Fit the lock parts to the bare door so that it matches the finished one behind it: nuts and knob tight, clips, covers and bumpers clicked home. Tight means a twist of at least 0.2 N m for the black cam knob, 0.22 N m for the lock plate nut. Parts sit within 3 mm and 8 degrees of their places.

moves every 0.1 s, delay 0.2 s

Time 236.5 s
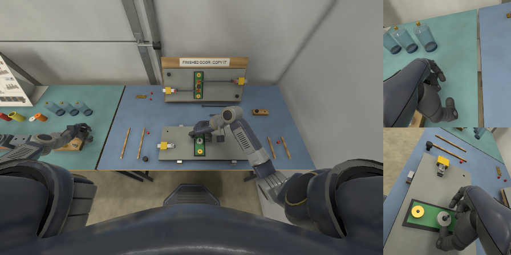C560 R513650319500599485403503523026t516518607i516575608m507544574r490540566l479539560e574622259 L360660334529594516548500412022t516479607i517427608m507457574r490460566l478461560e375568240 E500560

R519469475505491501500e501502485
R522465472506490501500e501502486
R521468473505491500500e501501490
R517473477504492500500e508498496
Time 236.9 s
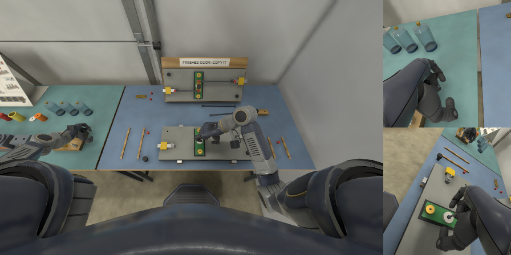C560 R521637309499600494401500511026t516518607i516575608m507544574r490540566l479539560e573624252 L360660334529594516548500412022t516479607i517427608m507457574r490460566l478461560e375568241 E500560

R514478482503493500500e516495500
R512483485502495500500e519494502
R507490491501497500500e513496501
R503497496e505498501
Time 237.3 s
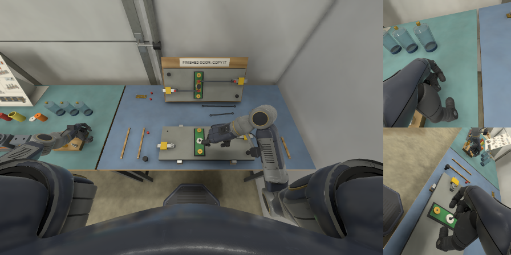C560 R527626301500600500400500501026t516518607i516575608m507544574r490540566l479539560e577622250 L360660334529594516548500412022t516479607i517427608m507457574r490460566l478461560e375568241 E500560

hold
hold
B500500499
B502503492
B505507480
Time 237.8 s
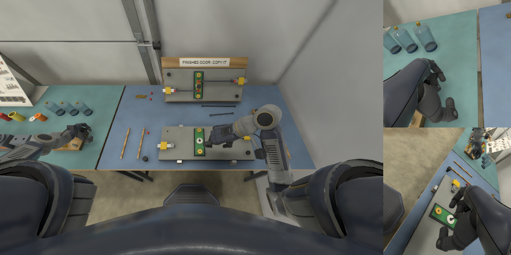C560 R527626301500600500400500500026t516518607i516575608m507544574r490540566l479539560e579622250 L360660334529594516548500412022t516479607i517427608m507457574r490460566l478461560e375568241 E500560

B508512465
B512516453
B515520442
B516523435
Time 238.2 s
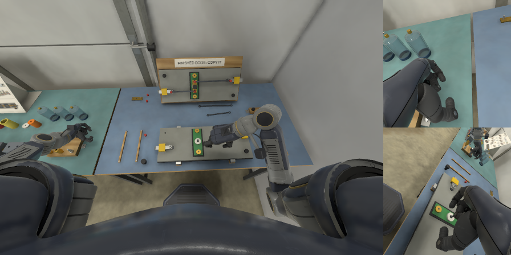C560 R527626301500600500400500500026t516518607i516575608m507544574r490540566l479539560e577622250 L360659334529594516548500412022t516479607i517427608m507457574r490460566l478461560e373568245 E500560

B517524430
B518524428
L502498499500500500500 B518523430
B517521436
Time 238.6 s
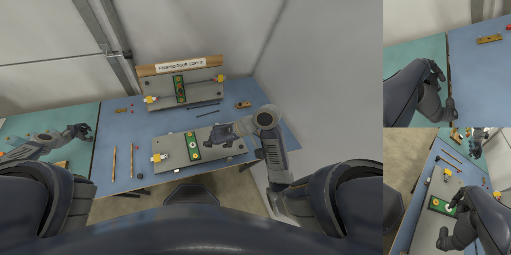C560 R527626301500600500400500500026t516518607i516575608m507544574r490540566l479539560e578622249 L360660334530594516548500412022t516479607i517427608m507457574r490460566l478461560e374568246 E500560

B514519444
B511516454
B508512466
B505507480
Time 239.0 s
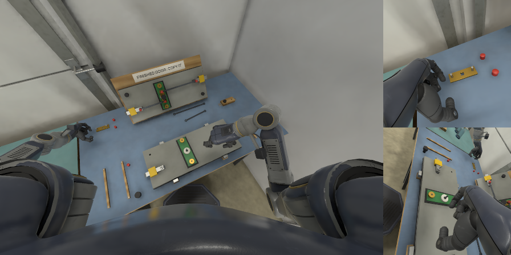C560 R527626300500600500400500501026t516518607i516575608m507544574r490540566l479539560e578622249 L360660334530594516548500412022t516479607i517427608m507457574r490460566l478461560e374568243 E500560

hold
hold
hold
hold
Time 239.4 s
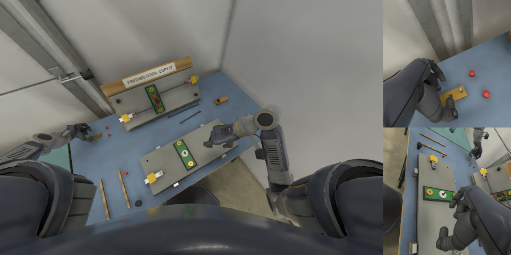C560 R528626300500600500400500500026t516518607i516575608m507544574r490540566l479539560e579622250 L360660334530594516548500412022t516479607i517427608m507457574r490460566l478461560e375568240 E500560

hold
hold
Le501504498
Le503511494
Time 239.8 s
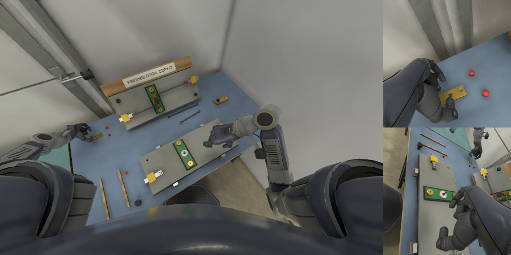C560 R527626301500600500400500500026t516518607i516575608m507544574r490540566l479539560e579622250 L360660334530594516548500412022t516479607i517427608m507457574r490460566l478461560e375568241 E500560

Le505516491
Le507519490
Le508520491
Le509521492
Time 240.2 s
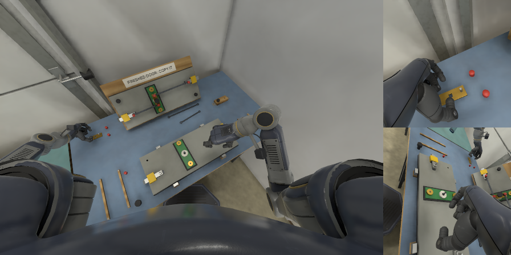C560 R527626301500600500400500500026t516518607i516575608m507544574r490540566l479539560e578622250 L360659334530594516548500412022t516479607i517427608m507457574r490460566l478461560e377574237 E500560

Le509521493
hold
hold
hold
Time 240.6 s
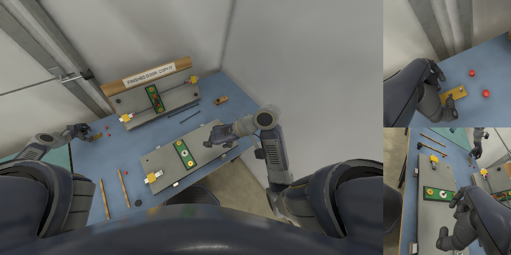C560 R527626301500600500400500501026t516518607i516575608m507544574r490540566l479539560e579622251 L360660334530594516548500412022t516479607i517427608m507457574r490460566l478461560e380582234 E500560

hold
L501504499
L501510499
L502512499
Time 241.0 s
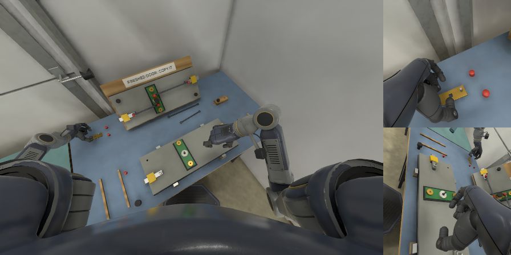C560 R527625301500600500400500500026t516518607i516575608m507544574r490540566l479539560e579622251 L360660334529594516548500412022t516479607i517427608m507457574r490460566l478461560e380582235 E500560

L501511499
L501511499
L501511499
L501508499
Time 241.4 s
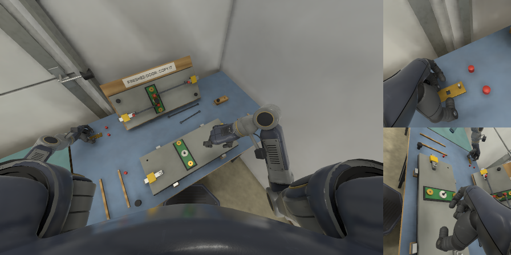C560 R527625301500600500400500500026t516518607i516575608m507544574r490540566l479539560e579622251 L360666334530594516548500412022t516479607i517427608m507457574r490460566l478461560e382587236 E500560

L501505499
hold
Lr500500501
Lm499499501
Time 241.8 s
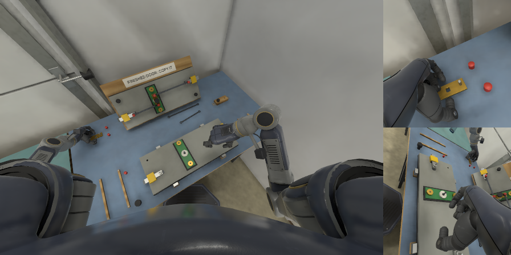C560 R527626301500600500400500500026t516518607i516575608m507544574r490540566l479539560e579622251 L360668334529594516548500412022t516479607i517427608m507457574r490460565l478461560e383589237 E500560

L502501499500501499500r500500502
hold
hold
Lt500495500i500504500
Lt501495500i501505500r500500501
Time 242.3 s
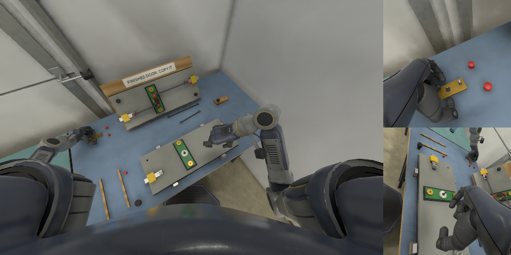C560 R527626301500600500400500500026t516518607i516575608m507544574r490540566l479539560e579622251 L360668334530594516547500412022t516479607i517427608m506456574r490460565l478461560e383589237 E500560

hold
Li501505500
Lt500499500i500505500
Lt500498500i500505500m500501500
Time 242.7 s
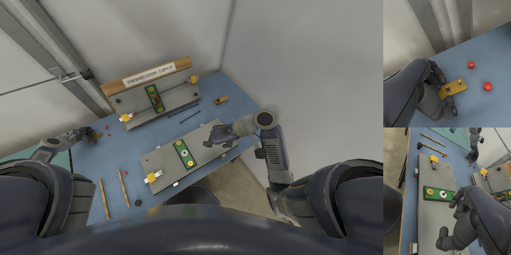C560 R527626301500600500400500500026t516518607i516575608m507544574r490540566l479539560e579622251 L360668334530594516547500412016t517474607i518432608m506456574r490460565l478461560e383589237 E500560

Lt500497500i500505500
Lt500496500i500505500
Lt500500499i500501499
Lt500497498i501503498m500500498r500500499l500499499
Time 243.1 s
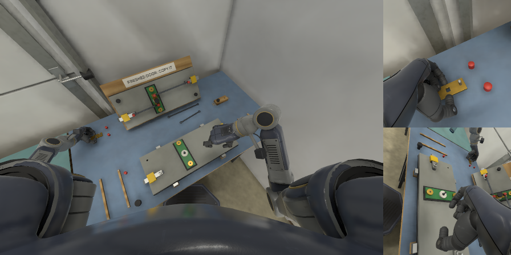C560 R527626301500600500400500500026t516518607i516575608m507544574r490540566l479539560e579622251 L360668334530594516547500412012t517473607i518436608m506457574r490460565l478461560e383589237 E500560

Lt500495497i501506497m500500497r500500497l501500497
Lt500494497m500500497l501499497
Lm500500497r500500497
Lm500500497r500500497l501499497
Lm500500497
Lm500500497r500500497
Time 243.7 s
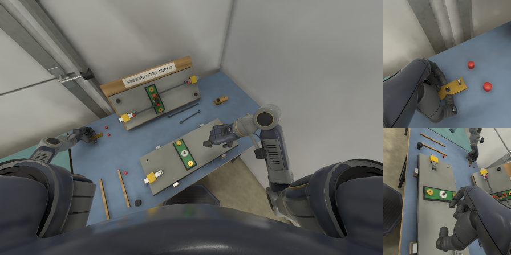C560 R527625301500600500400500500026t516518607i516575608m507544574r490540566l479539560e579622251 L360668334530594516547500412012t517473607i518436608m506456572r490460562l479460557e383589237 E500560

Lm500500497r500499497l500500498
hold
L501498499t500495498m500500497r500499498l500500498
L501494499
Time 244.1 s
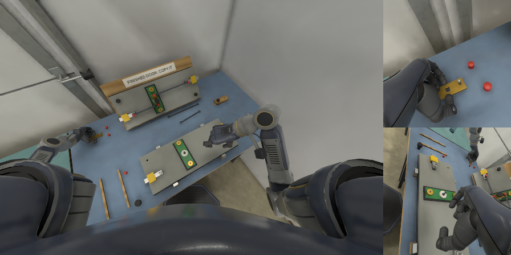C560 R527626301500600500400500500026t516518607i516575608m507544574r490540566l479539560e579622251 L360668334530594516547500412012t517472607i518436608m506455568r490459558l479460553e383589237 E500560

L501489499
L501483499i501507497m500500497r499499499l500499499
L501476499
L502471498
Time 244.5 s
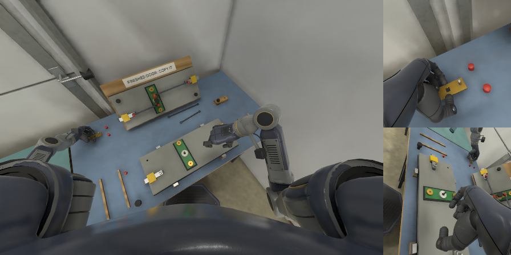C560 R527625301500600500400500500026t516518607i516575608m507544574r490540566l479539560e579622250 L360664334530594516547500412012t517472607i518436608m506455565r490459557l479460552e382586235 E500560

L507467498500502501500m500500499r500499499l500499499e491476491
L516465496500505501500e492473488
L532469493500510502500e495477485
L548476490500516503500e498482485
